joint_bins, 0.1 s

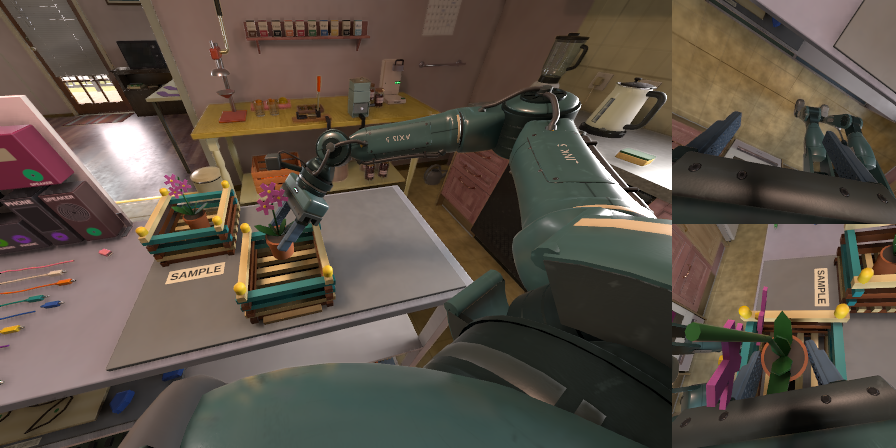R joints 103 54 -110 109 -57 47 -47, 445 -114 173, 4 64 -77, 100 -6 0, 57. L joints 140 92 -130 132 -84 99 -139, 297 358 190, -1 0 -100, -1 -100 0, 110. Torso joints 429. Base. Head -31 43. Camera 100 -43 513, 62 -38 -68, -52 -85 0

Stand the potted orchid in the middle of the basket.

124 127 127 127 126 124 126 124 128 128 128 128 128 128 128 255 128 128 128 128 128 128
